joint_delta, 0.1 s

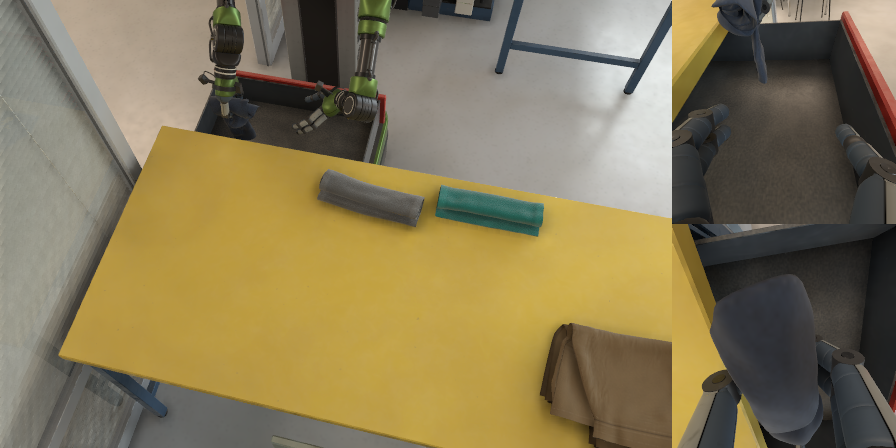R joints -19 -21 99 -21 -41 -147, 365 -150 823, 0 0 -100, -100 5 0, 2, tips 0 -9 144, 12 9 146, -12 11 146. L joints 2 -5 62 39 -102 -34, 301 47 787, 9 -82 -57, -99 -1 -14, 109, tips 0 64 146, 12 -63 146, -12 -63 146. Torso joints 778. Base. Camera 1441 471 2328, -45 -14 -88, -23 97 -3

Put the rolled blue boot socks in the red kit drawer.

R499501495498504503498t500502499i500499499m500498500 L500500500500500500501t500500500i500500501m500500501
